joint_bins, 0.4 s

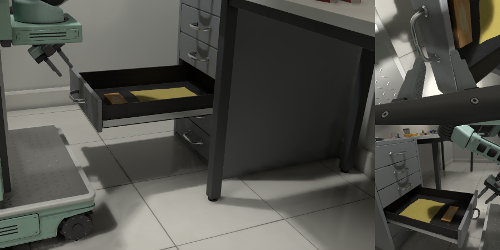R joints -41 81 53 145 69 -96 98, 323 140 151, 57 0 -82, 82 0 57, 36. Torso joints 320. Camera 19 -1446 619, 41 83 -39, 90 -43 5

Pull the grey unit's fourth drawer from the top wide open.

131 118 139 133 140 128 125 84 128
